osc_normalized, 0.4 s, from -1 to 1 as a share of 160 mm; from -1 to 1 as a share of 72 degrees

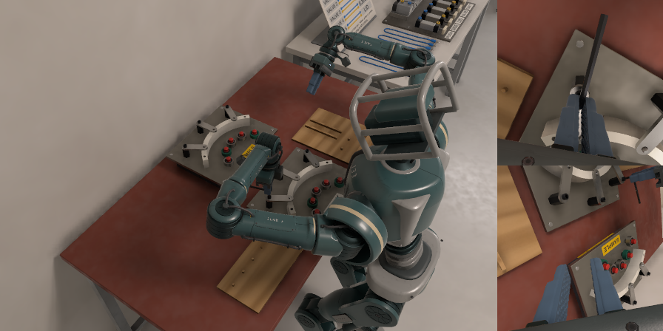R 462 -297 207, 0 71 -71, 1 71 71, 24. L 382 93 89, 0 0 -100, 30 -95 0, 5. Base. Camera -159 873 1239, 42 -53 -74, -80 -59 -3

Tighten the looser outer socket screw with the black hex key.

[0.000, 0.000, 0.000, 0.000, 0.000, 0.000, 0.57, 0.004, -0.009, 0.000, 0.000, 0.000, -0.150, 1.00, 0.000, 0.000, 0.000]
